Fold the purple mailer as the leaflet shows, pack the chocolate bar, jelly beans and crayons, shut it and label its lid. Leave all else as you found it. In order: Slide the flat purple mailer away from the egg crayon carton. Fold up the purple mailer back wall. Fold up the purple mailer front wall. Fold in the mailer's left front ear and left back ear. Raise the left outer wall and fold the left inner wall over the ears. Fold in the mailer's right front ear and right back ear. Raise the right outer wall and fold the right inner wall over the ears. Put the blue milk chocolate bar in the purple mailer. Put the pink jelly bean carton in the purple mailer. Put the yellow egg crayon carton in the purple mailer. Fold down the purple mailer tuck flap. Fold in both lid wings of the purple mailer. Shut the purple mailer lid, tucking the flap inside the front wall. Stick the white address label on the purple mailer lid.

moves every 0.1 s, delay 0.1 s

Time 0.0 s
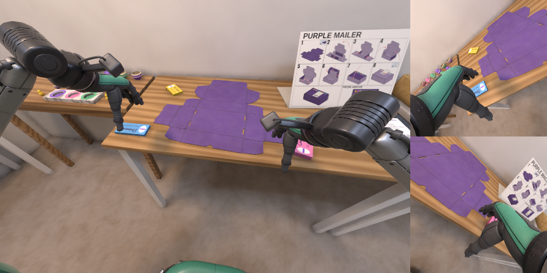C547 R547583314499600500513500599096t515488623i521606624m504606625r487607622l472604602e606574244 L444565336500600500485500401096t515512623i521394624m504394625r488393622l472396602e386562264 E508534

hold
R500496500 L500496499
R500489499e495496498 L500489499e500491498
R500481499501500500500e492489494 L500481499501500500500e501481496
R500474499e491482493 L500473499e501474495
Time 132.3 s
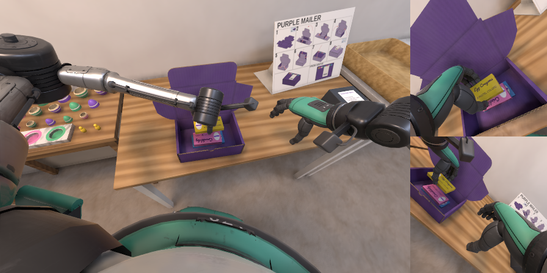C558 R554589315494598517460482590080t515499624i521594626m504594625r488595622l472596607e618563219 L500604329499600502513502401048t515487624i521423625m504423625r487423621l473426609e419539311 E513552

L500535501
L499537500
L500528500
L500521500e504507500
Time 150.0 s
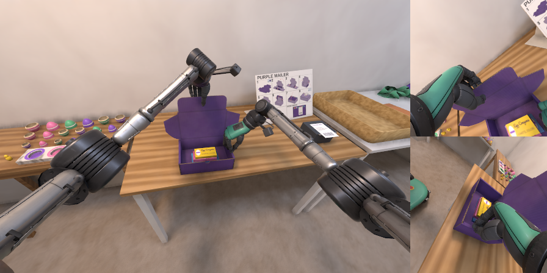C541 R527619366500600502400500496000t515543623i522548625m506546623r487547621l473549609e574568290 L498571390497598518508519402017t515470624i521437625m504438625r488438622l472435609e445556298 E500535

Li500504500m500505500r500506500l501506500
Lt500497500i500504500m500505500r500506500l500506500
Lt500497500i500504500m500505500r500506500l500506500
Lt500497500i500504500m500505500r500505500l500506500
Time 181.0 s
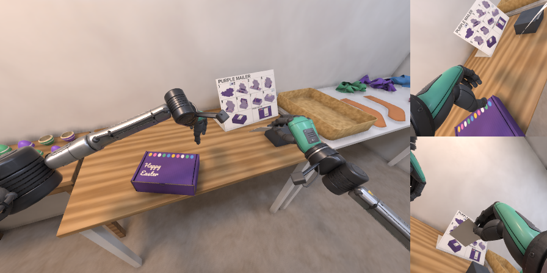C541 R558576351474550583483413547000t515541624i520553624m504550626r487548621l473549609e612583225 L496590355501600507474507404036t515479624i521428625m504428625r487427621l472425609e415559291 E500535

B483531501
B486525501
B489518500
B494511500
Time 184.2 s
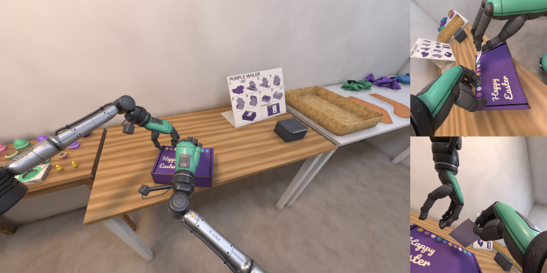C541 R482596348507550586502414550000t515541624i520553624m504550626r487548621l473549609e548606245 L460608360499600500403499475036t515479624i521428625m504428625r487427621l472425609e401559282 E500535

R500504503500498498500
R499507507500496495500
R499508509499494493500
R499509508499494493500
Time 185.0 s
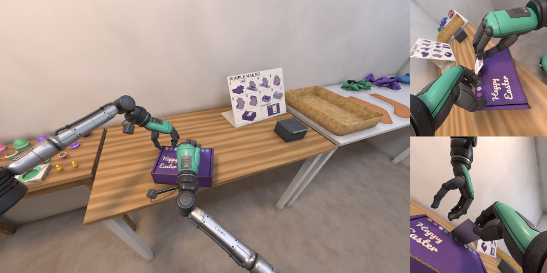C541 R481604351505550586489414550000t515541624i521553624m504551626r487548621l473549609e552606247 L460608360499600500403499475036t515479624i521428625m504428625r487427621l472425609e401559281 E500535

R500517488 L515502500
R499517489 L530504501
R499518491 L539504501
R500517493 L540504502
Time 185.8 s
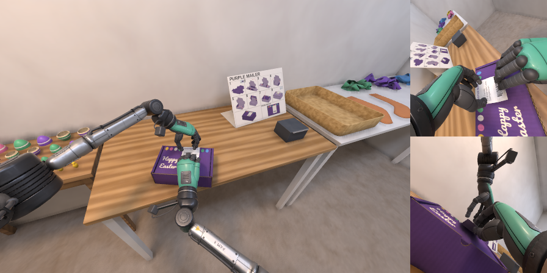C541 R480614346505550586489414550000t515541624i521552624m504551626r487547621l473549609e553607244 L484611361499600500403499475036t515479624i521428625m504428625r487427621l472425609e412562288 E500535

L500523499e502506498
L499516500
L499510499t499499500
Rt500513495m500494497r501498499
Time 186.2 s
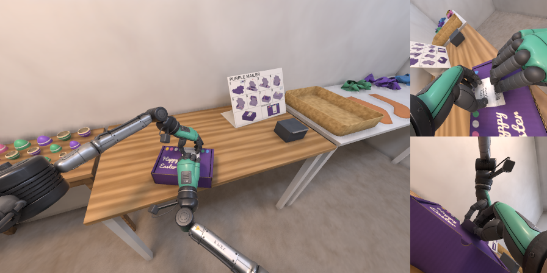C541 R480614346505550586489414551000t515541624i521552624m504551626r487548621l473549609e553607245 L485617361499600501403500475037t516480624i521428625m504428625r487427621l472425609e415564288 E500535

Lt498498500
hold
Rt500510496i499493497m500496498r500499499 Lt498497500
Rt500503499i500498499m500499499r500499500 L498509500m500499501
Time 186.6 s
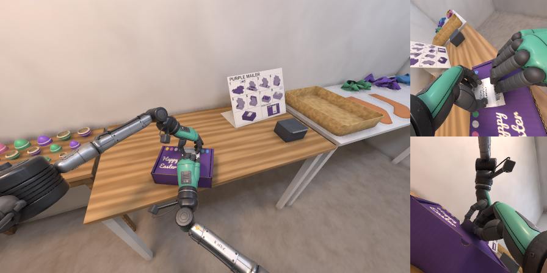C541 R480614346505551586489415551000t515540624i521552624m504550626r488547621l473549609e553607245 L485617361499600501403500475037t516480624i521428625m504428625r487427621l472425609e415564288 E500535

Rt500499500i500501500m500501500r500501500 L498508500t497496500
Rt500499500i500502500m500502500r500502500l500502500
Rt500499499i500503500m500503500r500503500l500503500
R500498501t500499499i500503500m500503500r500503500l500504500
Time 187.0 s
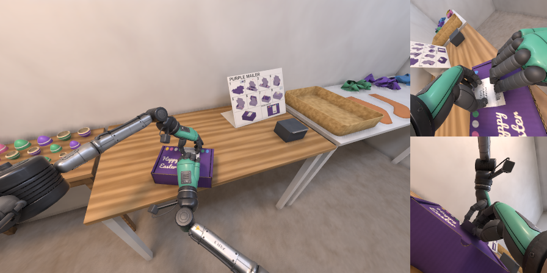C541 R480614346505550586489414551000t516537625i521553624m503551625r488549621l473550609e553607245 L485617361499600501403499475037t516480625i521428625m504428625r487427621l472425609e415564288 E500535

R500497502t500496499i500506500m500507500r500507500l500507500 Lt497496500m500499501
R500496500t499492500i500510501m500512500r500514501l500511500
R500497495t499492500i500508501r500512500l500509500
R499498489t498494499r500509500l500507500 Lt497496499
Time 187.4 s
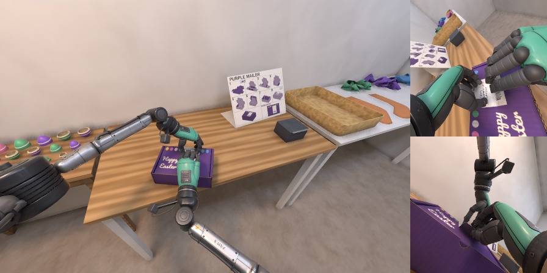C541 R480613346505550586489414550018t516529625i521562624m503561625r488559621l473560609e553607245 L485617361499600501403499475036t516479625i521428625m504428625r487427621l472425609e415564288 E500535

R498498482l500506500 Lt496496499
R497498475t497501499 Lm500498501
R497498470t498504499 L498507500
R496496465t499505499 Lm500496502
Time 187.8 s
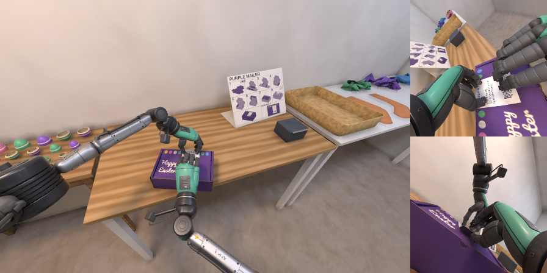C541 R480613339505550587489414550027t515523625i521564625m503565625r488565621l473567609e554607241 L485617361500600501403500475032t515476624i521428625m504430625r487427621l472425609e415564288 E500535

R496494464t499506499 Lt497500500i499499501
R497495474t500505499 Li499498501m500500499
Lt497502500
Rt501501501 Lm500501499
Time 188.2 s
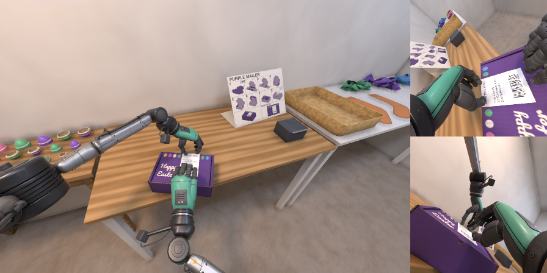C540 R479611328505550587489414550021t514529624i521564625m503565625r488565621l473567609e556609234 L485617361500600501403500475032t514476624i521429625m504427625r487427621l472425609e415564289 E500535

Lt499503500
Lt499503500i500497501
Lt499503500
Lt499504500
R500501502 Lt500503500i500496500
Lt500503501
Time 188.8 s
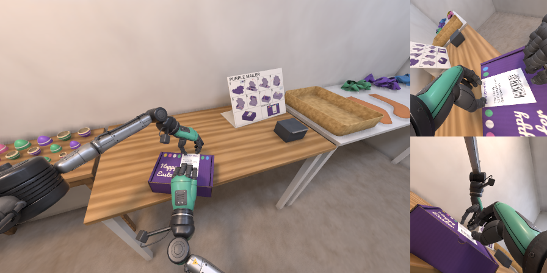C541 R479611328505550586489414550020t515529625i521564625m503565625r488565621l473567609e556609234 L485617361500600501403501475035t513479624i521429625m504427625r487427621l472425609e415564288 E500535

Lt501502501
Li500496501
Lt501503501
R507496497t500494500i500506501m501505500r500505500l500505500 L498502488i499496501
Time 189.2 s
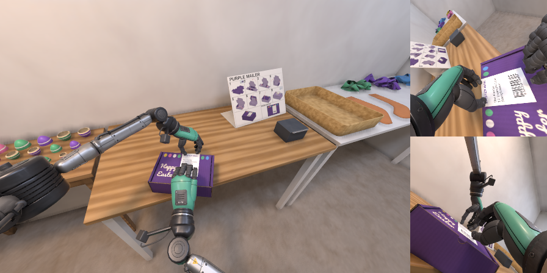C541 R479611328505550586489414550020t515529625i521564625m503565625r488565621l473567609e556609234 L485617361500600501403500475035t514478624i521428625m504427625r487427621l472425609e415564288 E500535

R520490491t500489500i500511501m501511500r500511500l500511500 L499493467500501500500t501503501
R531485485t500486500i500514500m500514500r500512501l500514500 L499488451t502502500
R535482482m500510500r500510500l500509500 L497488448t501499500i500502500
R535482482l500505500 L497498461i501503499
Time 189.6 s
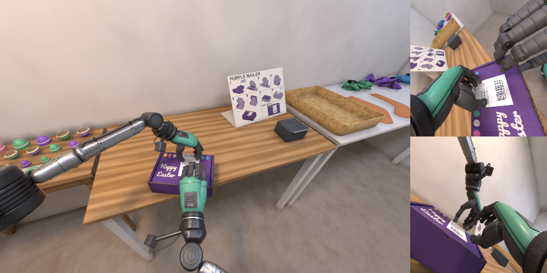C541 R488607323505550586489414551044t515518625i521576625m504577625r488576622l473579609e563608229 L484614347500600501403500476040t515481625i520424626m504427625r487427621l472425609e406565282 E500535

R534483483 L499508484
R534484485r500501500e535489487 L500514500t500499500
R534485485 L500513503
R527487487 L500508501
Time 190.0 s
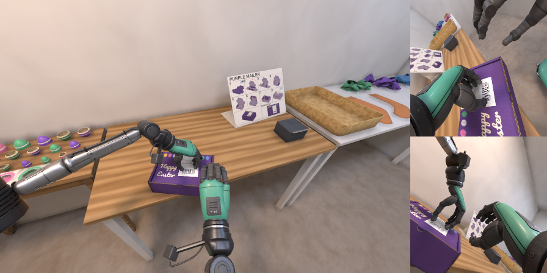C541 R503600317505550586489414551050t515515625i521579625m504579625r488580621l473582609e578605223 L484618341500600501403500476037t515480625i521427625m504427625r487427621l472425609e400566278 E500535

R514493492
L499500499t499498499
L499491500e497493502
L499485491
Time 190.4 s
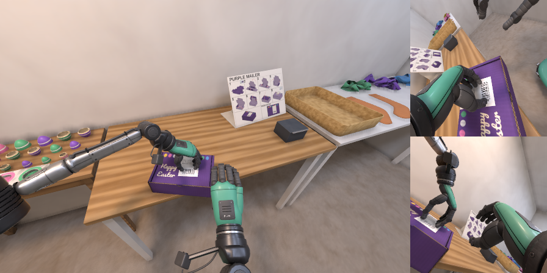C541 R508597314505550586490414551050t515514625i521579625m504579625r488580621l473582609e585602220 L484618341500600501403500476036t515479624i521427625m504427625r487427621l472425609e401566278 E500535

L498487472
L497499467
L498509484
L500515500
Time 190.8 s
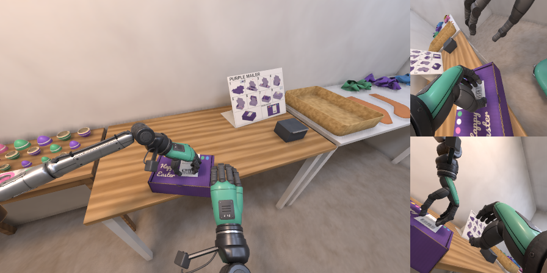C541 R508597314505550586490414550050t515514625i521579625m504579625r488580621l473582609e585602220 L483615332500600501403500476036t515478624i521427625m504427625r487427621l472425609e395564274 E500535

L501514504
L501509501
hold
L498499500
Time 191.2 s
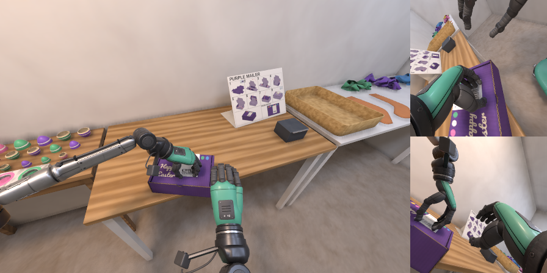C541 R508598314505550586490414550050t515514625i521579625m504579625r488580621l473582609e585602220 L483618332501600501403501476034t515478624i521428625m504429624r487427621l472425609e396565274 E500535

L498490500t500501501
R500500501 L493477500i500500501
L482465498
L467464495
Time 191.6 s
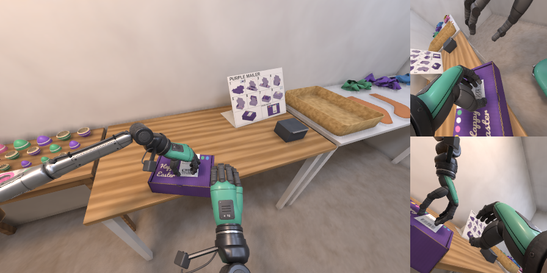C541 R508598314505550586490414551050t515514625i521579625m504579625r488580621l473582609e585602220 L480610332500600501403500476037t515479625i521427626m504427625r487427621l472425609e393562272 E500535

L454471493
L447477493
L445480494e474478471
L444480494e477477470
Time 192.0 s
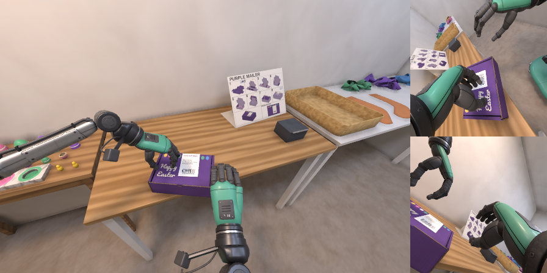C541 R508597314505550586490414550050t515514625i521579625m504579625r488580621l473582609e585602220 L459600329500600501403500476036t515479625i521427626m504427625r487427621l472425609e382554262 E500535

L444480493e481478471
L457484494
L478492497
hold
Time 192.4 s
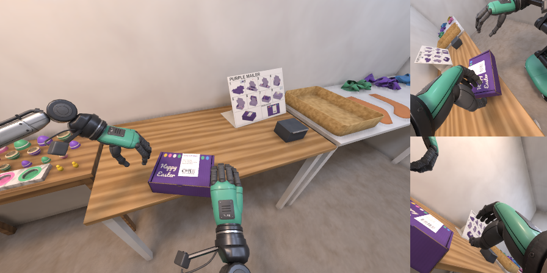C541 R508597314505550586490414550050t515514625i521579625m504579625r488580621l473582609e585602220 L443594327500600501403501476036t515479625i521428626m504427625r487427621l472425609e376548253 E500535

hold
hold
hold
hold
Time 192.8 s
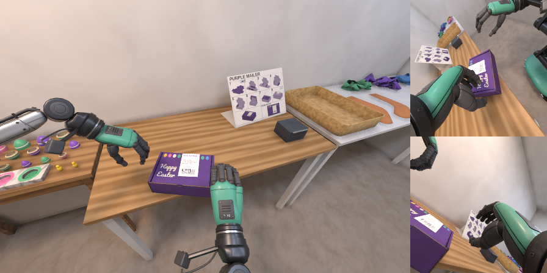C541 R508598314505550586490414551050t515514625i521579625m504579625r488580621l473582609e585602220 L442594327500600500403500476036t515479625i521428626m504427625r487427621l472425609e376547252 E500535

R500499499
R500499499
hold
R500500499
hold
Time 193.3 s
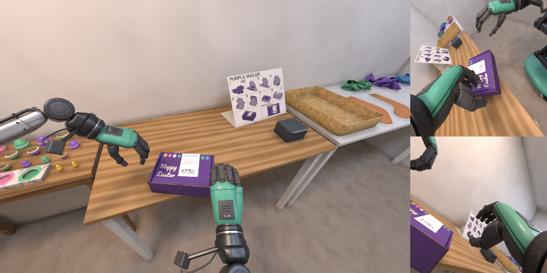C541 R508597314505550586490414551050t515514625i521579625m504579625r488580621l473582609e585602220 L442594327500600500403500476036t515479625i521428626m504427625r487427621l472425609e376547252 E500535

hold
Re505498509
Re509497516
R500500501t500502500i500499500m500498500r500499500l500499500e509497519
R491509499498501501500t500505500i500493500m500495500r500493500l500493500e496503512
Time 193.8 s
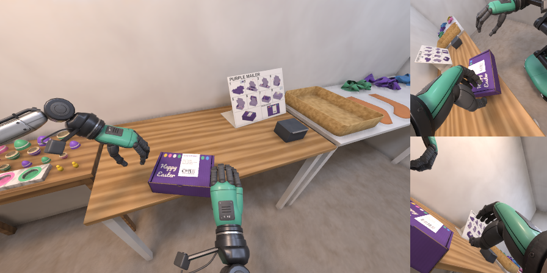C541 R508597314505550586490414550050t515514625i521579625m504579625r488580621l473582609e587601223 L442594327500600500403500476036t515479625i521428626m504427625r487427621l472425609e376547252 E500535

R480521496496502502500t500505500i500490500m500495500r500490500l500490500
R472527493496503503500t500505500i500495500m500495500r500495500l500496500
R470529493496503503500t500505500i500496500m500495500r500496500l500496500
R470528493495503503500t500505500m500495500
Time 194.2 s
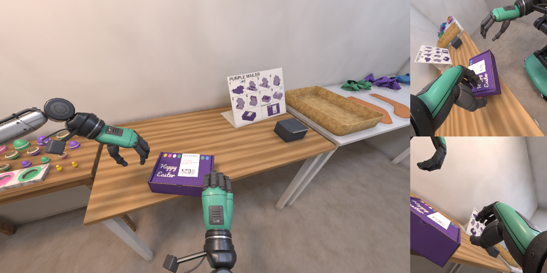C541 R499606312506554584494416554038t515520625i521571625m504574625r488572621l473574609e577605225 L442594327500600500403500476036t515479625i521428626m504427625r487427621l472425609e376547252 E500535

R471529493495503503500t500503499i500499500m500499500
R472529494495503503500t501508498i500495499m500498499
R471529494495502503500t500501500i500499500m500499500e471505505
R473528498493502504500e473504509
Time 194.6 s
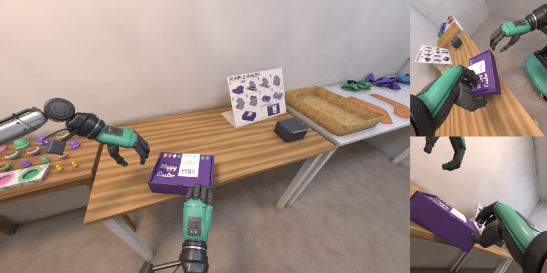C541 R487618309507560580500420560028t515526624i521568625m504570625r488570621l472572609e563608225 L442594327500600500403500476036t515479625i521428626m504427625r487427621l472425609e376547252 E500535

R476528505492503503500i500502501
R485522513492502502500
R495514521492500502500
R503507525494498501500
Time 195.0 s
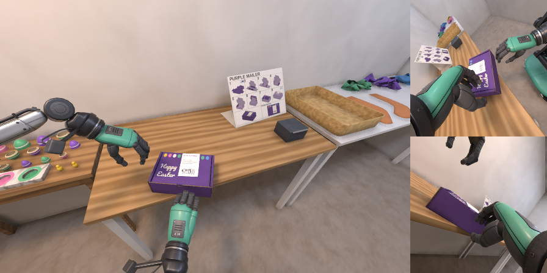C541 R479628310508567574505426567030t515524625i521569626m504569625r488570621l472572609e555609227 L442594327500600500403500476036t515479625i521428626m504427625r487427621l472425609e376547252 E500535

R506502526497496500500
R507500526499494500500
R507499527500492500500
R508499527500492500500
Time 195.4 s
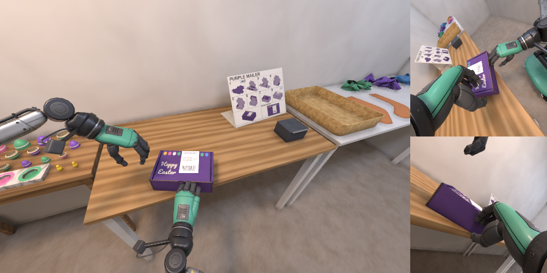C541 R481630322503571570501430571029t515524625i521569626m504568625r488570621l472572609e558608234 L442594327500600500403500476036t515479625i521428626m504427625r487427621l472425609e376547252 E500535

R508499527500492500500m500502500
R507499526500492501500
R506500524500492500500
R504499516500495500500
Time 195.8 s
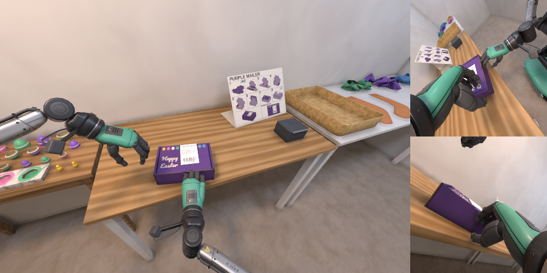C541 R483630333494571570493430571030t515524625i521569626m504568625r488570621l472572609e564607240 L442594327500600500403500476036t515479625i521428626m504427625r487427621l472425609e376547252 E500535

R502499507
Rm500502501
hold
R501499498t500499500i500501500m500503501r500501500l500501500e504499502
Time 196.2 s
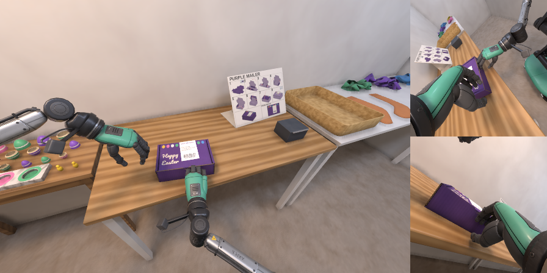C541 R484630336492571570490430570030t515524625i521569626m504570625r488570621l472572609e564607241 L442594327500600500403500476036t515479625i521428626m504427625r487427621l472425609e376547252 E500535

R507492482t500493500i500507500m500509500r500506500l500506500
R516482462t500488500i500512500m500512500r500512500l500512500
R527469458t500487500i500513500m500512500r500513500l500512500
R536458467501500500500m500507500
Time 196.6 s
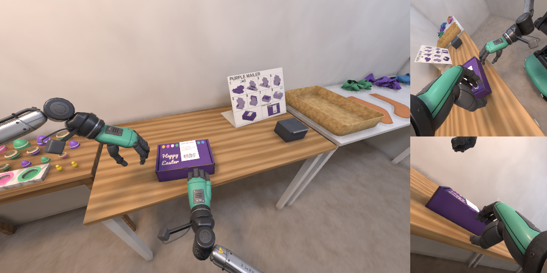C541 R490623324492571570490430571052t515514625i521580626m504581626r488581622l472583610e573606233 L442594327500600500403500476036t515479625i521428626m504427625r487427621l472425609e376547252 E500535

R540453476l500504500e543485484
R539454480e542482489
R527467487t500499500e528487493
R512486494e512495496
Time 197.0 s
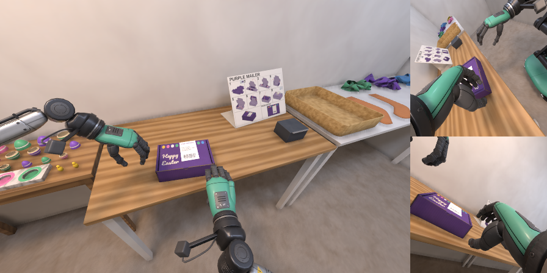C541 R505606316492571570491429570059t515510625i521584626m504584626r488585621l472587610e589600228 L442594327500600500403500476036t515479625i521428626m504427625r487427621l472425609e376547252 E500535

hold
hold
hold
hold
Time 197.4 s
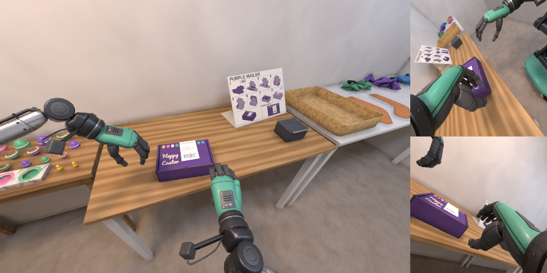C541 R506605316492571570491429570060t515509625i521584626m504584626r488585621l472587610e589600228 L442594327500600500403500476036t515479625i521428626m504427625r487427621l472425609e376547252 E500535

hold
R500499500
hold
hold
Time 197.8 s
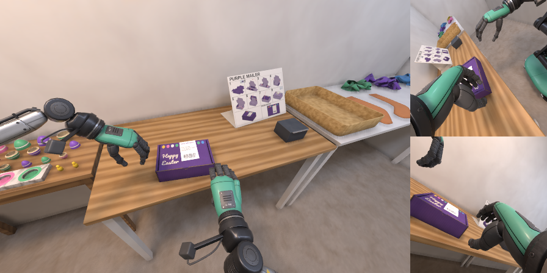C541 R506605316492571570491429570060t515509625i521584626m504584626r488585621l472587610e589600228 L442594327500600500403500476036t515479625i521428626m504427625r487427621l472425609e376547252 E500535

hold
hold
hold
hold
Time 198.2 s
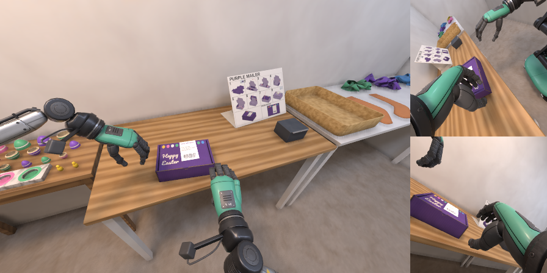C541 R506605316492571570491429570060t515509625i521584626m504584626r488585621l472587610e589600228 L442594327500600500403500476036t515479625i521428626m504427625r487427621l472425609e376547252 E500535

done
